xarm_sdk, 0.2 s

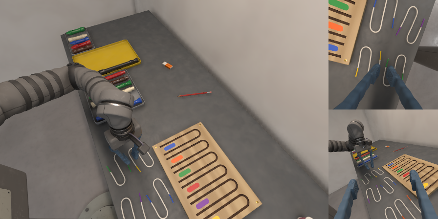R 348 -235 205, 38 88 -27, 89 -43 -14, 124. L 371 94 82, -11 -17 -98, -98 -14 13, 16. Camera 399 -133 667, 24 49 -83, 88 -47 -2
right.set_servo_cartesian([347.6, -235.1, 205.0, -152.9, -72.5, 38.3])
right.set_gripper_position(850)
left.set_servo_cartesian([370.6, 93.6, 82.5, 172.2, -8.6, -80.7])
left.set_gripper_position(107)

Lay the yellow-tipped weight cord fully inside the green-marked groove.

right.set_servo_cartesian([347.4, -235.2, 205.1, -152.8, -72.6, 38.2])
left.set_servo_cartesian([373.1, 74.8, 51.7, 179.4, -0.8, -77.8])
